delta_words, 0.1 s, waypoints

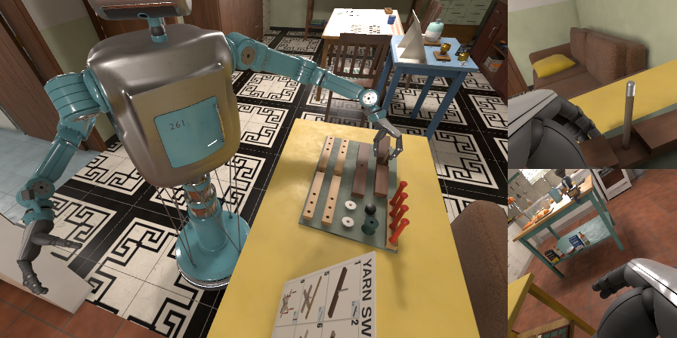R -505 570 269, 84 35 -41, -51 30 -81, 96, tips 15 -12 123, 21 106 124, 4 106 125. L 471 621 708, -19 87 -46, -93 0 38, 34, tips 15 -21 124, 20 -71 125, 4 -71 125. Base. Camera 678, -3 69 72, 100 4 0

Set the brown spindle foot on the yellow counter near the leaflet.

R right 0 L left 12 up 21 away 4 tipaway 0 close 15t502476494i500515496m500509498 B500500500
